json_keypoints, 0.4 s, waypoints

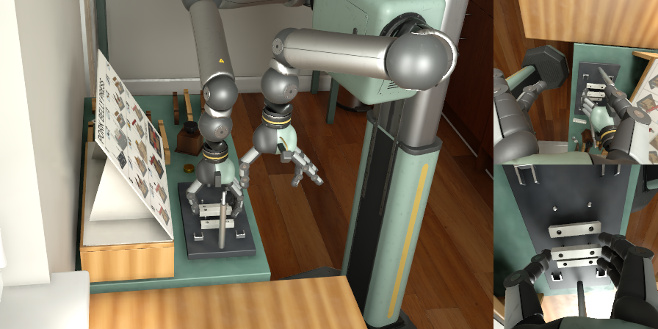R 472 60 54, -3 1 -100, -96 28 3, 77, tips 0 -47 145, 23 43 147, 0 47 146, -23 42 146. L 415 219 222, 0 0 -100, 96 -27 0, 93, tips 0 56 145, 23 -102 129, 0 -54 147, -23 -102 129. Base. Camera 1033 1304 1078, -38 -74 -55, -91 42 6
{"right": {"points": [475.4, 58.7, 173.9, 518.2, 46.3, 52.4, 425.2, 73.2, 55.5], "thumb": [0.0, -47.2, 145.1], "index": [23.0, 43.0, 146.5], "middle": [0.0, 47.4, 146.5], "ring": [-23.0, 42.4, 146.3]}, "left": {"points": [414.6, 218.7, 342.3, 469.3, 203.9, 222.4, 360.7, 234.0, 222.1], "thumb": [0.0, 56.1, 144.8], "index": [23.0, -102.4, 129.4], "middle": [0.0, -54.3, 146.8], "ring": [-23.0, -102.4, 129.4]}, "base": [0.0, 0.0, 0.000]}

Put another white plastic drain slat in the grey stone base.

{"right": {"points": [473.3, 57.7, 169.6, 509.4, 48.5, 48.6, 431.4, 71.0, 50.8], "thumb": [0.0, -45.1, 145.1], "index": [23.0, 42.7, 146.6], "middle": [0.0, 42.0, 146.5], "ring": [-23.0, 42.8, 146.3]}, "left": {"points": [415.1, 218.6, 342.2, 469.7, 203.9, 222.1, 360.4, 234.2, 222.3], "thumb": [0.0, 57.4, 144.7], "index": [23.0, -102.5, 128.9], "middle": [0.0, -53.9, 146.7], "ring": [-23.0, -102.4, 129.3]}, "base": [0.1, -0.4, 0.000]}
